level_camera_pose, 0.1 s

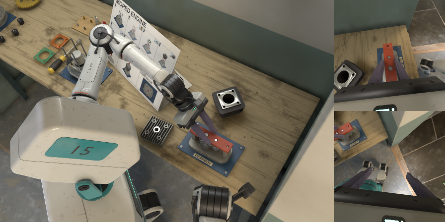R 20 911 171, 0 100 0, 35 0 -93, 128. L 37 1097 526, 45 84 -31, -56 -1 -83, 37. Base. Camera 1202, -9 86 50, 99 11 0
R505728293500600500535500407128 L509774382545584469444499417037 B500500500

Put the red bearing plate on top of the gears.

L509775382545584469444499417028
